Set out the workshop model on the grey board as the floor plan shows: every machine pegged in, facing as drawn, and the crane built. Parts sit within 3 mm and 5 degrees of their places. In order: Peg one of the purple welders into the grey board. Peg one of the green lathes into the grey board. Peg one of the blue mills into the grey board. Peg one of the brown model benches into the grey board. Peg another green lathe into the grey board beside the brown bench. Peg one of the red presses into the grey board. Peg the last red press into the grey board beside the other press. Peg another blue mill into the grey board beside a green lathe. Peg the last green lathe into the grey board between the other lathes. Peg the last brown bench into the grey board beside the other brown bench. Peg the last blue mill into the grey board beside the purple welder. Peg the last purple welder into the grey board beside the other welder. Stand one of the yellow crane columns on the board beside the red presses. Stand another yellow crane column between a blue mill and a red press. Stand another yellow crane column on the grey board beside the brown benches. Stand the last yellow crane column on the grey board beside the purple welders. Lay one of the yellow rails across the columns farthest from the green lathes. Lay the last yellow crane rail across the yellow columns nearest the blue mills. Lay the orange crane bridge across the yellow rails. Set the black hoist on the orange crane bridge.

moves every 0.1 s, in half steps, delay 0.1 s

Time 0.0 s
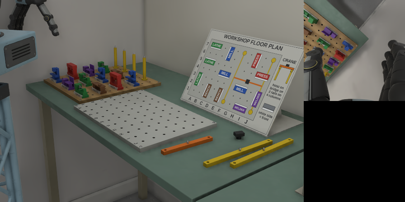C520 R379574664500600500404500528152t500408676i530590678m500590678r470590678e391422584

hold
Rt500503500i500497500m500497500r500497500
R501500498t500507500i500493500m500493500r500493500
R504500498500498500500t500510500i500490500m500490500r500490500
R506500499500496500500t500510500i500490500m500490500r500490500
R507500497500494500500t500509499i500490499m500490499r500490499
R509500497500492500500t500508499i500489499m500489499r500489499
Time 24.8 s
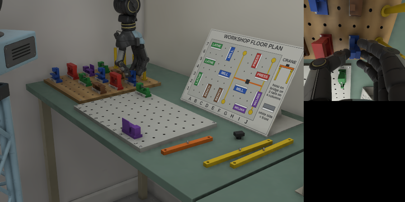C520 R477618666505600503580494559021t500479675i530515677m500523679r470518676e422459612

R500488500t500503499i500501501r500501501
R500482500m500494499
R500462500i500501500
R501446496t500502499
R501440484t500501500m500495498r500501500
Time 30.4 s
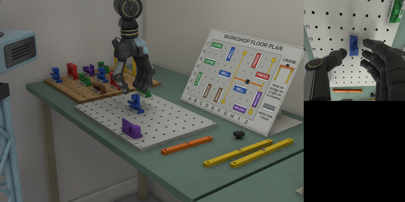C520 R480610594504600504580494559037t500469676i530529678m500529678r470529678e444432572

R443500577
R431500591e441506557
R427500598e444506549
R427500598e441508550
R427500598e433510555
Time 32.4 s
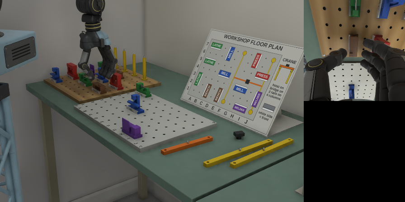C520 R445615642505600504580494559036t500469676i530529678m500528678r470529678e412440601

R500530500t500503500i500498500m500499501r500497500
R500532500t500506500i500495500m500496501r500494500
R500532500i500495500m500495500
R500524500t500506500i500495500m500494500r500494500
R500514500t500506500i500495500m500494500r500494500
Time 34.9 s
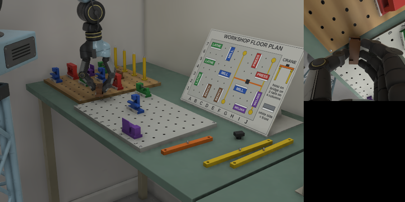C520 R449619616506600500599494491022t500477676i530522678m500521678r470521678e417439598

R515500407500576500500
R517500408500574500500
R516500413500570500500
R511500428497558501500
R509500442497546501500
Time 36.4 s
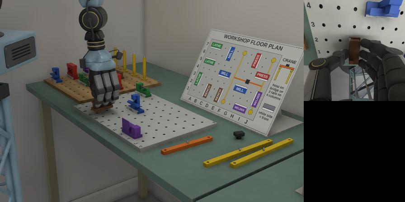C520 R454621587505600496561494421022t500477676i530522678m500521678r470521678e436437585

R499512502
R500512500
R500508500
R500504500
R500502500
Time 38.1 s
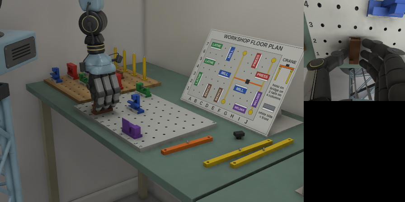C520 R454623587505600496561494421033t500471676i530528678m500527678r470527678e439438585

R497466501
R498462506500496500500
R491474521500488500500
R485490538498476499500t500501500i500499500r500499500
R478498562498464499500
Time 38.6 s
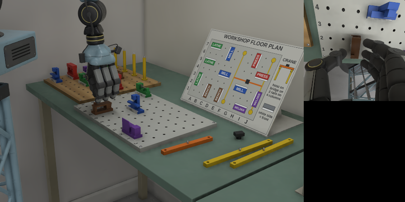C520 R453615590505600497566494425036t500469676i530529678m500528678r470529679e425433588

R470500586500452500500
R463500605500440500500
R462500616500434500500
R459500621500432500500
R459500621500432500500
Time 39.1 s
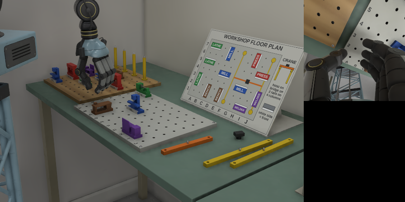C520 R444615617506600499595494468035t500470676i530528678m500528678r470528678e406437600

R460500620500432500500
R460498620500432500500
R460500617500432500500
R463500612500436500500
R469500595500446500500
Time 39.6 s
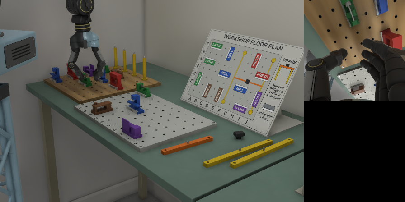C520 R433615649505600502594494533035t500470676i530528678m500528678r470528678e395444608

R474498576502458501500
R482500550502472501500
R491500528503484499500
R495500511
R498498503502498501500
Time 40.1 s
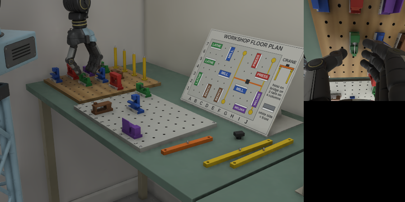C520 R427615665505600503580494559035t500470676i530528678m500528678r470528678e394447611

hold
R503500499
hold
R500504500
R499510502
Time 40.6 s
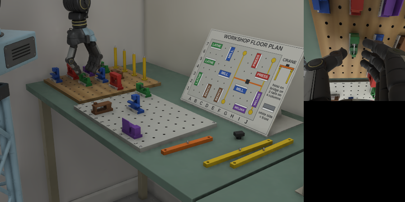C520 R427615665504600504580494560035t500470676i530528678m500528678r470528678e395447611

R499522502
R500530500t500502500i500498500m500497500r500497500
R501534498t500505500i500495500m500495500r500494500
R500530500i500495500m500495500
R500522500t500505500i500495500m500495500r500494500
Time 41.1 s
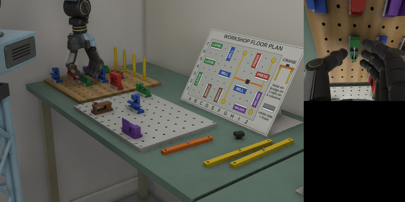C520 R427622665504600504580494560030t500473676i530525678m500525678r470525678e397452615

R500514500t500505500i500495500m500495500r500494500
Rt500505500i500495500m500495500r500494500
Rt500501500i500499500m500495500r500499500
Rt500499500m500494500
Rt500503499i500497499m500499499r500497499
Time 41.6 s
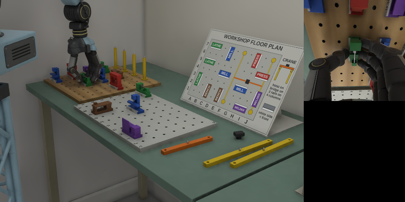C520 R427625665504600504580494560020t500476676i530522679m500520679r470520679e397454615

Rt500507497i500495498m500498498r500494498
R501498498t500511496i500493498m500497498r500493498
R501494498t500511496m500495498
R500490500
R500486500
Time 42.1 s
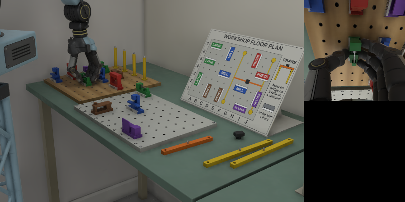C520 R427624665504600504580494560019t500477676i530521678m500519678r470519678e397453615

R500480500
R501480498500498500500
R503488492500494500500
R506496483500486500500
R515500467500474500500
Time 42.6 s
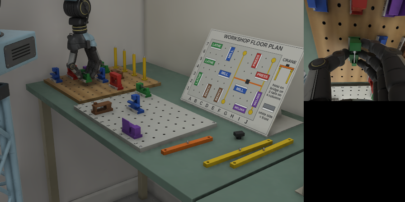C520 R428621664504600504578494562019t500477676i530520678m500519678r470519678e398449612

R523500450500460500500
R530500431500446500500
R535500418500436500500
R538498412499432502500
R539500411499430502500
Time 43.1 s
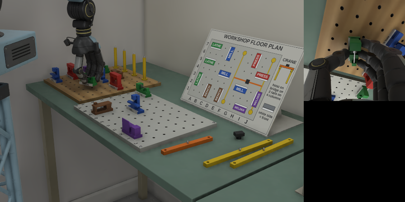C520 R435621647502600506540494591019t500477676i530520678m500519678r470519678e418443602

R539500411500428500500
R539500411500428500500
R539500411499430502500
R538500412499430502500
R533498424500440500500
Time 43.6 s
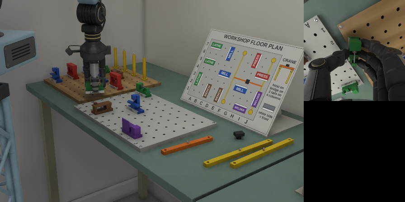C520 R446621622498600506473494596019t500477676i530520678m500519678r470519678e441440585

R526498438500452500500
R517500459497466501500
R512502474497480501500
R503502488500490500500
R501500496
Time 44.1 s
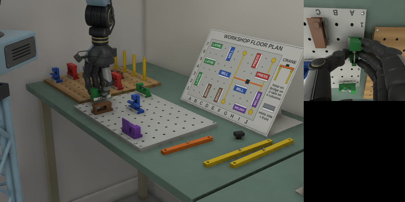C520 R451621610496600504441494581019t500477676i530520678m500519678r470519678e449439577

hold
hold
R500504500499500502500
R501510498
R503512499
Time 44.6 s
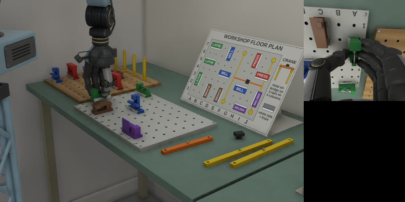C520 R451621609495600504441494580019t500477676i530520678m500519678r470519678e450440577

R500512500
R500512500
R500512500
R500510500
R500510500
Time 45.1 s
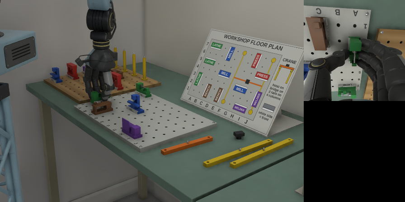C520 R451624609495600504441494580018t500477675i530520678m500519678r470519678e451443580

Rm500496499r500493497
hold
hold
R500488500
R500472500
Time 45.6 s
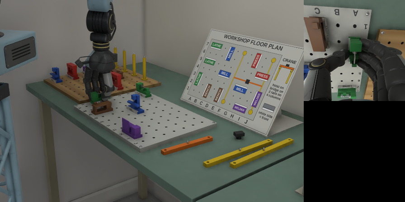C520 R451625610495600504441494580018t500478675i530520678m500519678r470519678e450442579

R501476498
R498492499502500501500
R500500500
hold
hold
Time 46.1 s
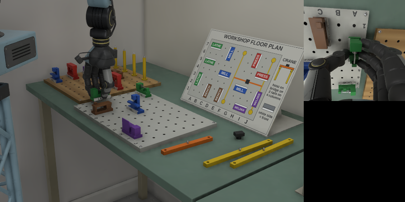C520 R451621609495600505441493580018t500478675i530520678m500519678r470518678e450440576

hold
R500506500500498500500
R500512500
R500514500
R500512500
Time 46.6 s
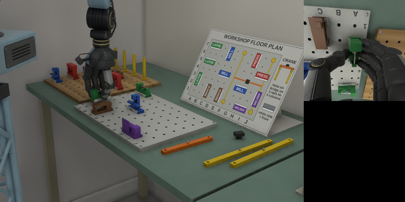C520 R451623610495600505440493580018t500478675i530520678m500519678r470518678e451442578

R500512500
R500512500
R500508500
R500506500
hold
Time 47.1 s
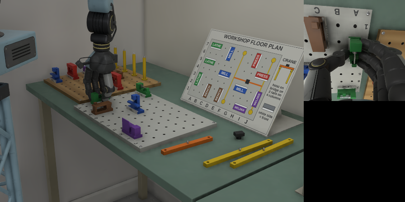C520 R451626609495600505440493580018t500478675i530520678m500519678r470519678e452444580

hold
R500500500t500507498i500495498m500497499r500495499
R500498500t500502500i500498500m500499500r500498500
Rt500499500i500501500m500501500r500501500
hold
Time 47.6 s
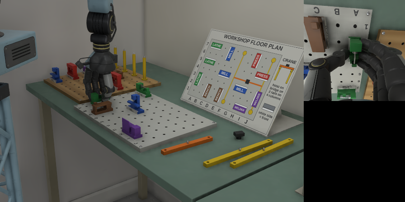C520 R451626609495600505440493580019t500477676i530521679m500519678r470519678e452444580

Ri500501500m500501500
Rt500499500i500501500m500501500r500501500
Rt500497500i500503500m500503500r500503500
R500498500t500493500i500507500m500507500r500508500
R500490500i500506500
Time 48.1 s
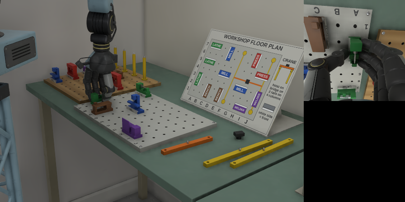C520 R451626609495600505440493580026t500473676i530524679m500523678r470523678e452444580

R500480500t500496500m500505500
R500460500t500499500
R498444499t500501500i500499499m500501500r500499500
R496436507498494499500m500499500r500499500
R489438521497488501500m500499500
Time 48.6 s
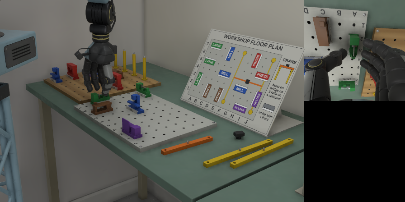C520 R451614610495600505439493579034t500470676i530527678m500528678r470527678e448435572

R479456544499478502500
R469476563500466500500
R456490586500452500500
R447496604500444500500
R445500610500440500500e494532553
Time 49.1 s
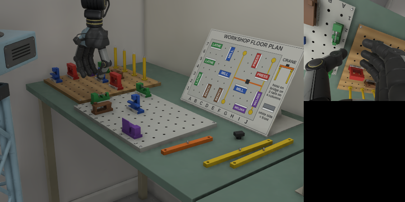C520 R441607629494600502414494551033t500471676i530527678m500527678r470527678e445435575

R443500613500438500500
R440500614500438500500
R441500612502440501500
R442500610503440499500
R441500612503438499500
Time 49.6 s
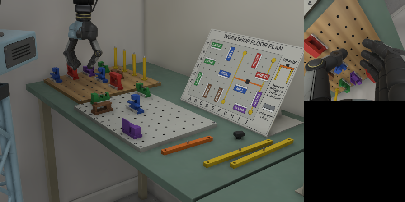C520 R425607660494600498400494495033t500471676i530527678m500527678r470527678e445447590

R442500610503440499500
R446500605503442499500
R453500591501450498500
R461500575501460498500
R472500551502472501500
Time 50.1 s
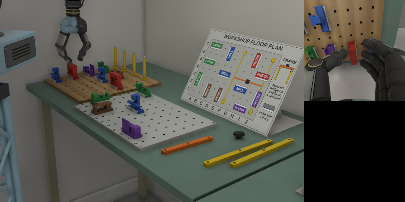C520 R411607686496600495416494447033t500471676i530527678m500527678r470527678e442463605

R484500528502484501500
R494498513
R498500503503498499500
hold
R503500499
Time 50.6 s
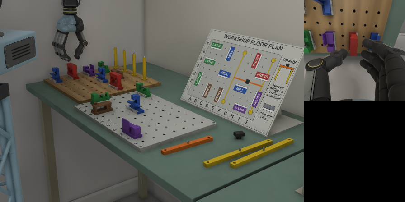C520 R409607690496600496420494440033t500471676i530527678m500527678r470527678e441465607

hold
hold
R500504500
R500510500
R500522500
R500530500t500501500i500499500m500498500r500498500
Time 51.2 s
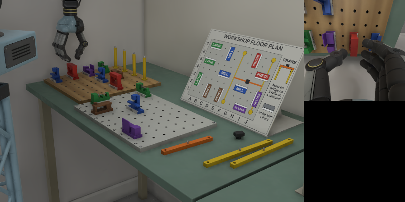C520 R409609690496600496420495440033t500471676i530527678m500527678r470527678e441467608

R500534500t500504500i500496500m500495500r500495500
R500532500r500495500
R500524500t500504500i500496500m500495500r500495500
R500514500t500504500i500496500m500495500r500495500
R500506500t500504500i500496500m500495500r500495500
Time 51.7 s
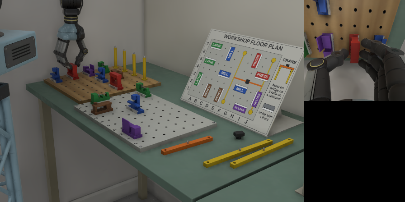C520 R409617690496600496420494440024t500474676i530523678m500522678r470522678e441471610

Rt500504500i500496500m500495500r500495500
Rt500499500i500496500m500499500r500498500
Ri500496500r500500499
Rt500501499i500501500m500498499r500498499
R500498500t500506499i500500499m500497499r500497499
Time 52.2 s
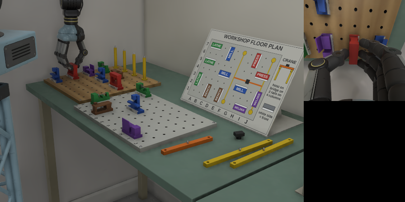C520 R409617690496600496420494440021t500475676i530518678m500519678r470519678e441471610

R500494500t500510497i500499499m500495498r500495499
R500488500t500511497i500496499m500494499r500494499
R500480500i500495499m500494498
R500460500
R501440498500502500500
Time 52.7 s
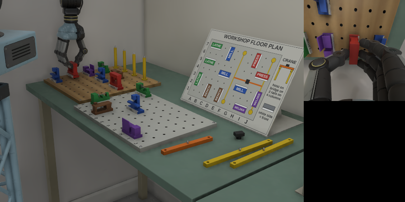C520 R409614691496600496420495440018t500477676i530519678m500518678r470518679e441468609

R505430492500508500500
R514436483499516502500
R529454471499532502500e512458463
R542474461498548499500e511458462
R555488445498564499500e507456459
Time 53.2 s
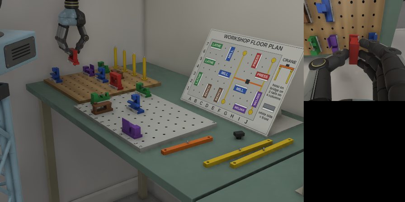C520 R414599686495600497410495456018t500477676i530519678m500518678r470518679e442455599

R562496438499574502500e505452456
R569498430499580502500e502452453
R570500429500582500500
R570500429500582500500
R570498429500582500500
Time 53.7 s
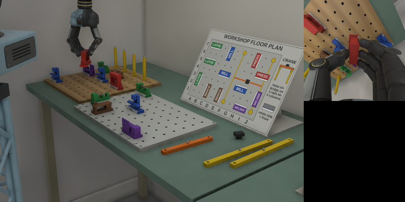C520 R431598668495600501404494528018t500477676i530519678m500518678r470518679e442442587

R572498430500582500500
R570500429497582501500
R570500429497582501500
R571498432498580499500
R569498430498580499500
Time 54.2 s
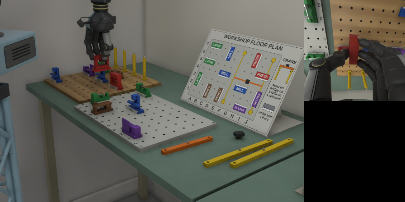C520 R451598649497600505453494588018t500477676i530519678m500518678r470517679e439434578

R567500429500582500500
R569500430500582500500
R569498430498582499500
R567500429498582499500
R567500429498582499500
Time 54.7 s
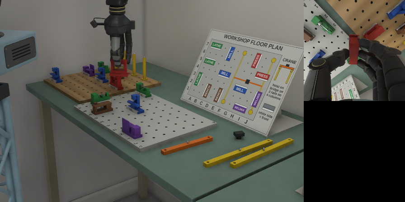C520 R470598630501600505530495595018t500477676i530519678m500518678r470517679e438430574

R570500429498582499500
R571500432500582500500
R568500432500580500500
R569500430498580499500
R569500430498582499500
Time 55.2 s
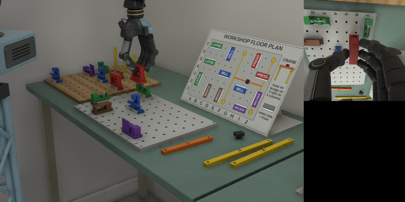C520 R490598610504600503589495546018t500477676i530519678m500518678r470517679e440430572

R568500432499582497500
R571498432499582497500
R571500432500582500500
R568506432500580500500
R568512432498578499500
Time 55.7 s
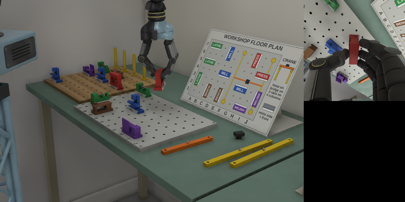C520 R509598592505600499595495469018t500477676i530519678m500518678r470517679e444434574

R558526440498572499500
R550540452498560499500
R538552463500544500500
R525554476501528498500
R513540487499514497500
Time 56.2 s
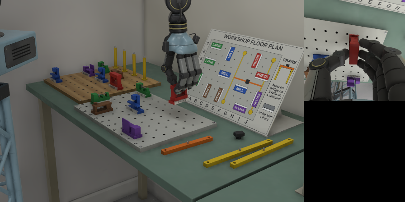C520 R523608578503600496563495422018t500477676i530519678m500518678r470517679e455445578

R502524497
R499510502
R498504499500500500500
hold
hold
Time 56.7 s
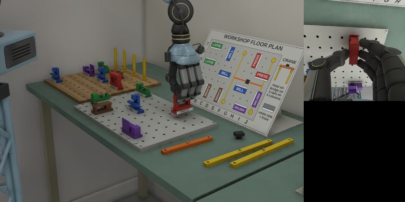C520 R524613577504600496560494420018t500477676i530519678m500518678r470517679e457448579

R501504498503500502500
R503508495505498503500
R504512493
R500512500502500501500
R499512502
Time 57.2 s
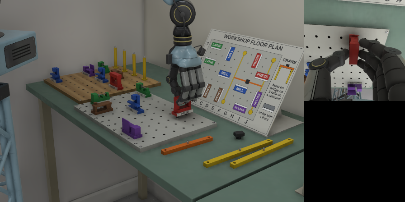C520 R524615576502600498561497420018t500477676i530519678m500518678r470517679e460449577

R500510500
R500508500
R500506500
hold
hold
